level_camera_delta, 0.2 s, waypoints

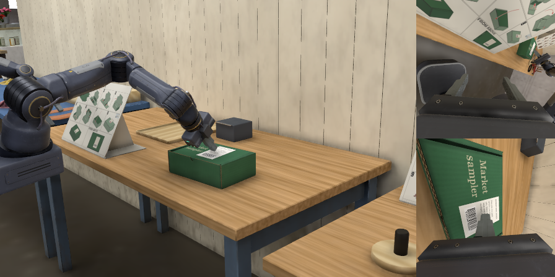R -2 428 1445, 45 76 47, 53 -65 54, 0. L -625 370 1768, 60 71 -37, 60 -70 -37, 80. Base. Camera 531, -1 27 96, 100 4 0

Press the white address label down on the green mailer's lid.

R485514484499501500501 L500500499500501500500 B500500500
